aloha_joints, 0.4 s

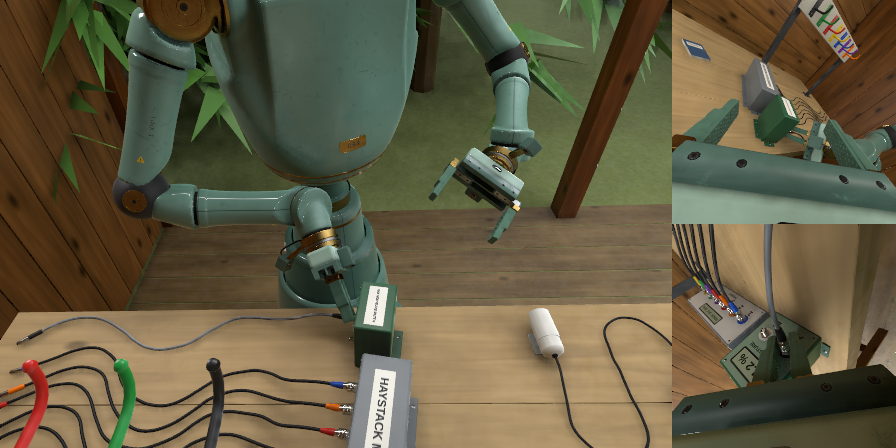R joints 11 34 -67 111 -12 -84 42, 379 -148 48, 82 -6 -57, -49 41 -77, 14. L joints 9 44 -41 113 124 -22 126, 394 74 194, 45 -89 -12, -79 -45 41, 110. Torso joints 419. Base. Camera 792 -361 694, -66 32 -68, 48 88 -5
[0.155, 0.773, -0.710, 1.966, 2.163, -0.380, 2.192, 1.00, 0.197, 0.588, -1.172, 1.943, -0.208, -1.468, 0.729, 0.13, 0.419, 0.000, 0.000, 0.000]

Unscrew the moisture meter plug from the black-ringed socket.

[0.156, 0.773, -0.712, 1.965, 2.161, -0.378, 2.193, 1.00, 0.177, 0.508, -1.267, 1.754, -0.564, -1.572, 0.844, 0.00, 0.419, 0.000, 0.000, 0.000]
